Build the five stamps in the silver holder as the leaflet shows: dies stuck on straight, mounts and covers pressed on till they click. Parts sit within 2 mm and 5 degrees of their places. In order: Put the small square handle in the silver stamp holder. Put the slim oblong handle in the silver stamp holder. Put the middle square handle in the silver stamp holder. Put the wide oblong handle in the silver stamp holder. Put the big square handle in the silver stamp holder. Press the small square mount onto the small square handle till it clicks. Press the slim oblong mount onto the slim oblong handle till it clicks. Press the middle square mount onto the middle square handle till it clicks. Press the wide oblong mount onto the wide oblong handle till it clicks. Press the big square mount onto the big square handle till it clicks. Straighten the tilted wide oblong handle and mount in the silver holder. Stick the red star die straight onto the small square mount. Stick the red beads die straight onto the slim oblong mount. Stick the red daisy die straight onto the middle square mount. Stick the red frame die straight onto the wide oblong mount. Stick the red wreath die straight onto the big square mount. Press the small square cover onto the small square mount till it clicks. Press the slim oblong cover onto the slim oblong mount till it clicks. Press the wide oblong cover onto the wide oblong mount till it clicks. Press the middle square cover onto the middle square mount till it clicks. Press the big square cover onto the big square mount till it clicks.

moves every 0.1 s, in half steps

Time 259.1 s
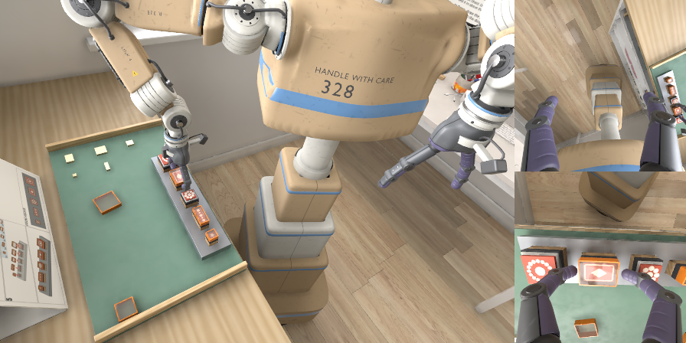C548 R470673394500600500553500415066t500457642i500540639e432563408 L591592337500600500400500490126t500575646i500426647e637515370

R502466499501496502500t500506495i500494494
R499468486500486500500t500510489i500493494
R496474469500474500500t500506489i500494493
R494482447500466500500t500504496i500497501
R491490428500464500500t500508500i500485498
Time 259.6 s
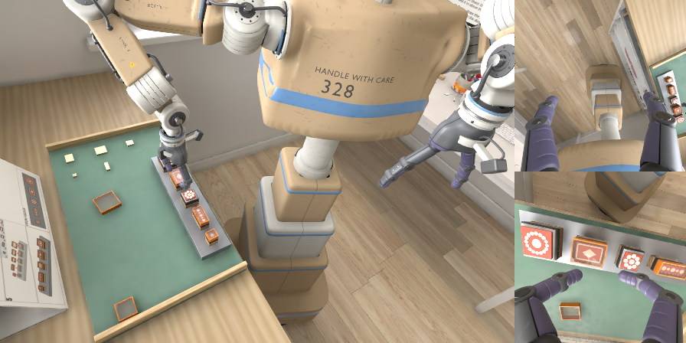C548 R469667385500600500568500427048t500468632i500533634e432562408 L592592337500600500400500490126t500575646i500426647e637515370

R488496416501460502500t500498502i500499498
R487502415501460502500t500498498
R487508415498460501500t500496497
R488510416498462501500
R488514416498462501500
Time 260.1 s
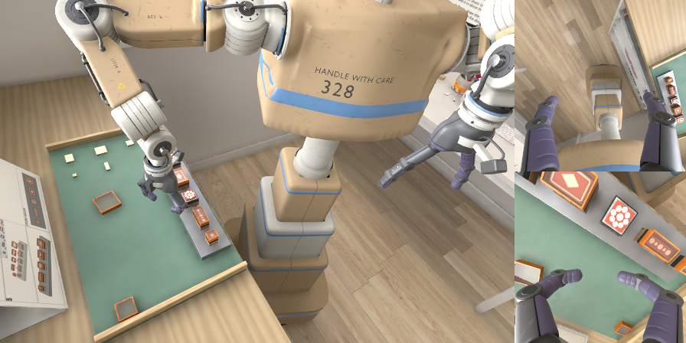C548 R465669362500600500590500456048t500467630i500532631e433568396 L591592337500600500400500490126t500575646i500426647e637515370

R488516416501462502500
R488518416499462503500
R489520414498460501500e524520437
R489520414498460501500e528516435
R487518413498460501500e532518435
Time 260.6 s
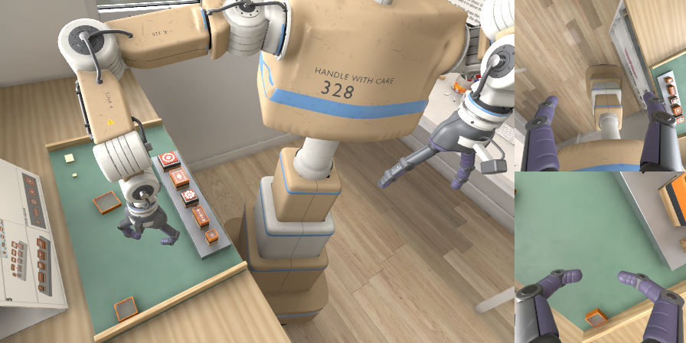C548 R461675340501600500599499490048t500467630i500532631e439574380 L591592337500600500400500490126t500575646i500426647e637515370

R488520416499460503500e538524438
R487520415499460503500
R488518416498462501500
R488514416498462501500
R487512419499460503500
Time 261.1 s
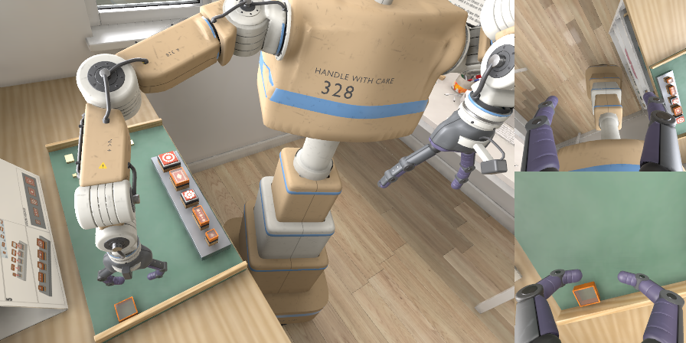C548 R458680317501600501597499525048t500467630i500532631e450580363 L591592337500600500400500490126t500575646i500426647e637515370

R489508423499460503500
R492504436498462501500
R495498455496466501500
R497496475497476503500
R499494492
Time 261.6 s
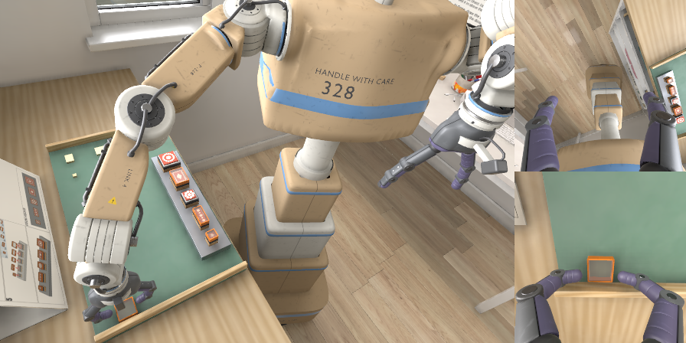C548 R455681304500600500586500551048t500467630i500532631e467583350 L592592337500600500400500490126t500575646i500426647e637515370

R501496502499496503500
hold
R502496506500500500500
hold
hold
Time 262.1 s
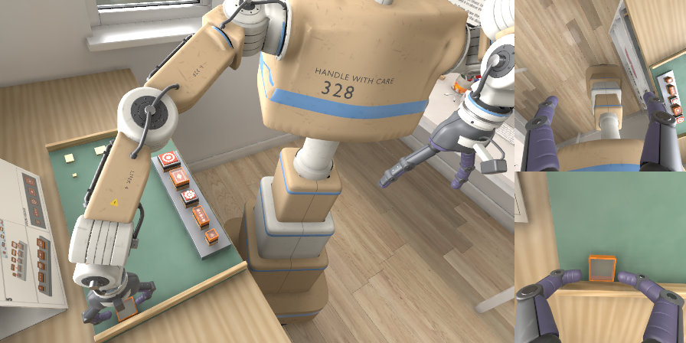C548 R455681303500600500586500552048t500467630i500532631e468584349 L591592337500600500400500490126t500575646i500426647e637515370

hold
hold
R503494507
R504494509
hold
hold
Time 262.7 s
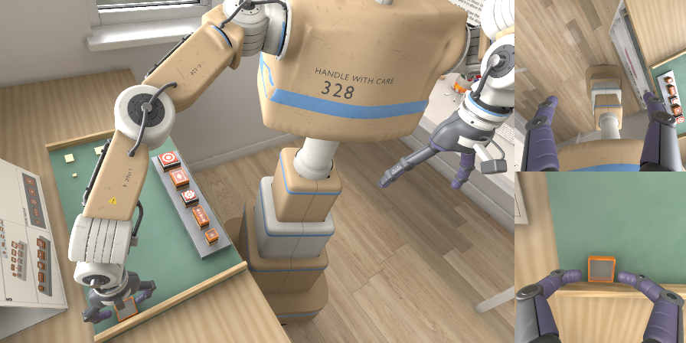C548 R455681304500600500586500552048t500467630i500532631e467583350 L591592337500600500400500490126t500575646i500426647e637515370

hold
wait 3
R505502507
R507510506
R506514504
R504512505
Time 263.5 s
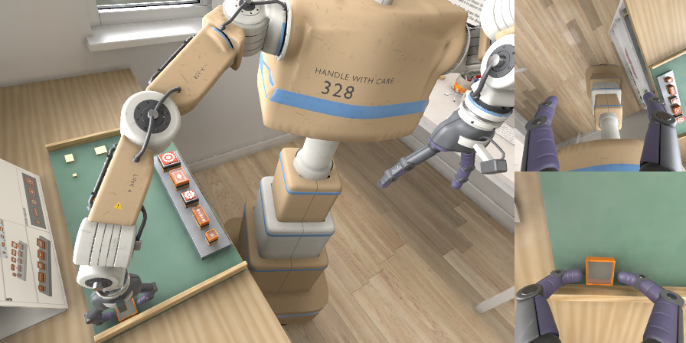C548 R456684304500600500586500552048t500467630i500532631e469585349 L591592337500600500400500490126t500575646i500426647e637515370

R502506506
R504500505
hold
R502496506
hold
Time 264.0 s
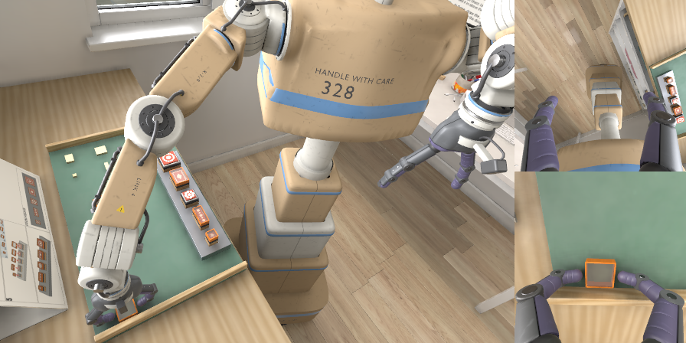C548 R456685304500600500586500552048t500467630i500532631e471587349 L591592337500600500400500490126t500575646i500426647e637515370

Rt500504500i500495500
hold
Rt500504500i500495500
Rt500506500i500495500
Rt500506500i500495500
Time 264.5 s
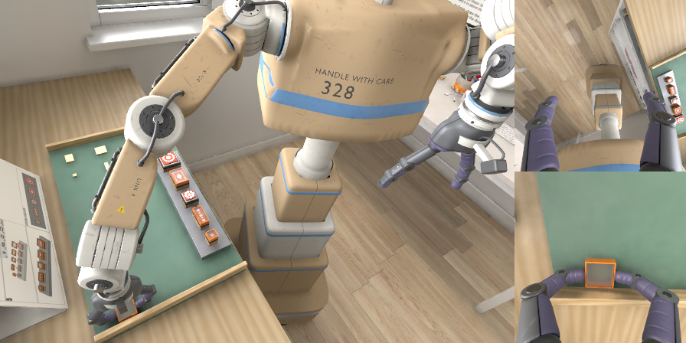C548 R456685304500600500586500552037t500473630i500527631e471587349 L591592337500600500400500490126t500575646i500426647e637515370

Rt500500499i500499500
Rt500505497i500489495
Rt500511494i500480489
Rt500517493i500474485
Rt500516493i500476487
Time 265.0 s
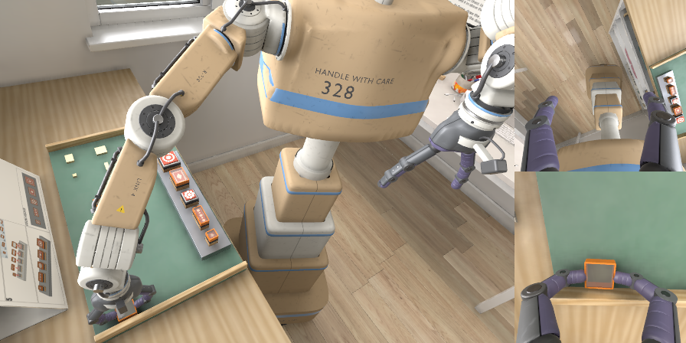C548 R456685304500600500586500552034t500474629i500524629e471587349 L591592337500600500400500490126t500575646i500426647e637515370

R505490507t500517493i500475488
R503480507
R504470509i500475487
R505464513
R511466532
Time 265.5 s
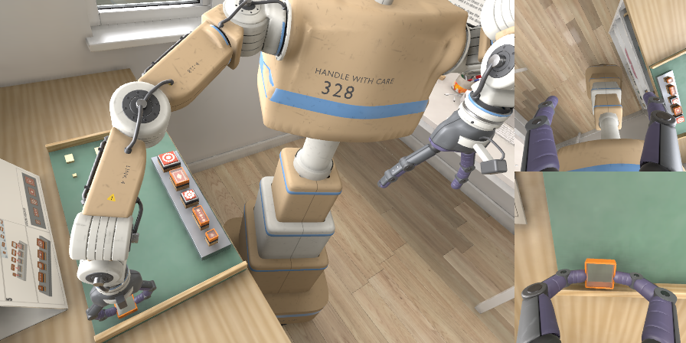C548 R456680305500600500586500552034t500474630i500524630e465583351 L591592337500600500400500490126t500575646i500426647e637515370

R519466559
R527468584
R532470601
R536474611
R538478612e452478562
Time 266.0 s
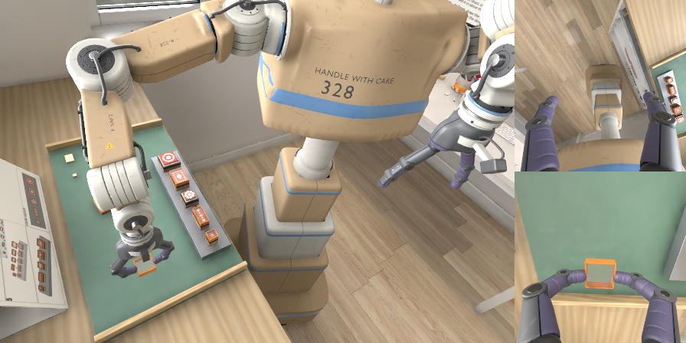C548 R463673327499600499586501552034t500474630i500524630e446576368 L591592337500600500400500490126t500575646i500426647e637515370

R539480614
R537484614
R537486614
R536488613
R536492613
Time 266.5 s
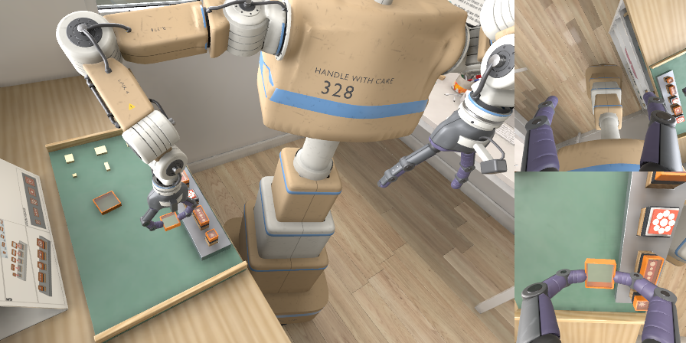C548 R472670356499600499586501552034t500474630i500524630e437573383 L591592337500600500400500490126t500575646i500426647e637516370

R536494613
R535496604
R529498588
R521500565
R513502538
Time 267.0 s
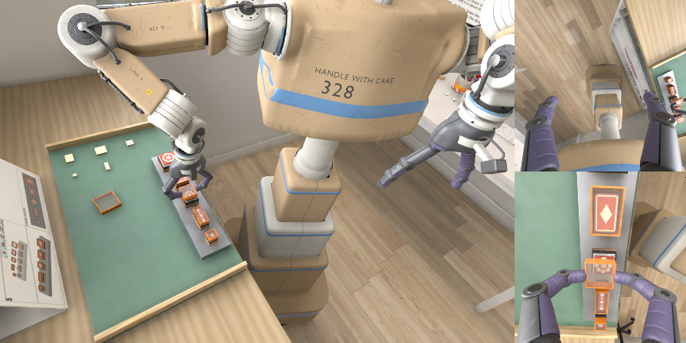C548 R479670378500600500586500552034t500474630i500524630e435573390 L591592337500600500400500490126t500575646i500426647e637516370

R507502519
R503502507
R501502504
hold
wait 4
R502498499
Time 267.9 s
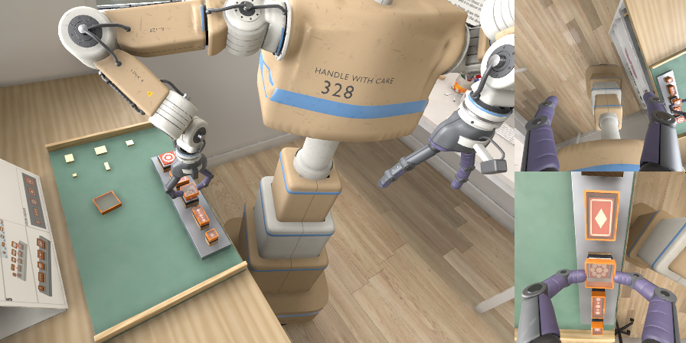C548 R480671379500600500586500552034t500474630i500524630e435573391 L591592337500600500400500490126t500575646i500426647e637516370

R501498497
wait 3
Rt500517491i500475487
hold
hold
R503504503
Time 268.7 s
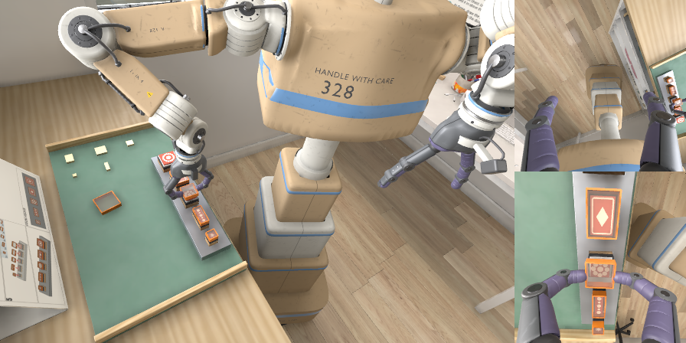C548 R480671378500600500586500552034t500474630i500525630e435573390 L591592337500600500400500490126t500575646i500426647e637516370

R503510503
R503512503
R503512501
R503512501
R501512502
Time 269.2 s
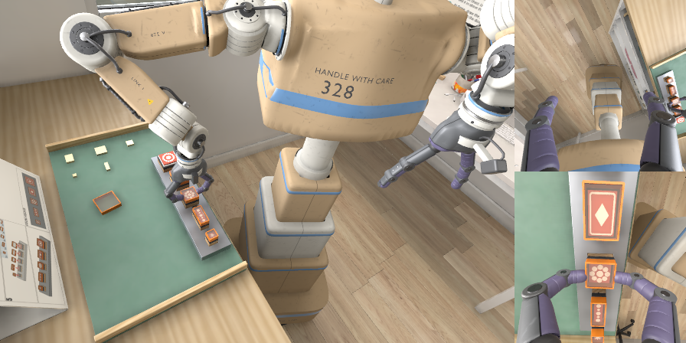C548 R480675378500600500586500552034t500474629i500525630e435575389 L591592337500600500400500490126t500575646i500426647e637516370

R501512504
R501516504
R503516503
R503516501t500517494
R501514502
